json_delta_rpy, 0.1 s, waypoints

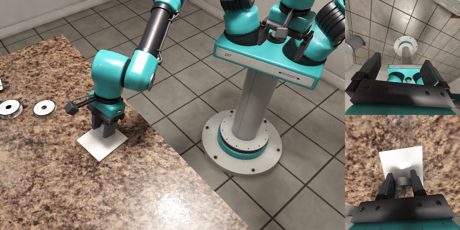R 874 -279 47, 33 -7 -94, -17 -98 1, 37. L 525 77 241, 0 0 -100, -18 -98 0, 94. Camera 1206 132 680, -57 -32 -76, -50 87 1

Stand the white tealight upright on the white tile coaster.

{"right": {"position": {"x": 7.2, "y": -0.5, "z": -12.0}, "rotation": {"roll": -0.1, "pitch": -0.1, "yaw": 0.0}, "grip": 0.38}}
